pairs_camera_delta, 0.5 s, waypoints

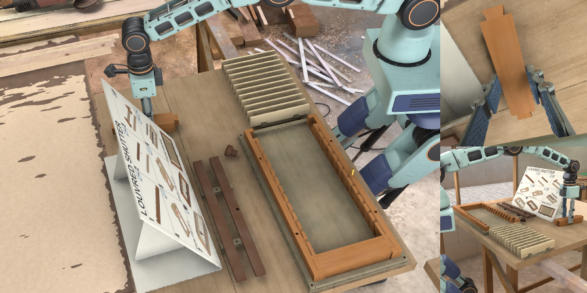R -195 -73 1477, 2 68 73, -16 -72 68, 43. Camera 1056, -2 -69 -73

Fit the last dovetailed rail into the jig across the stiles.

position x=+1 y=-27 z=-29 grip=-13
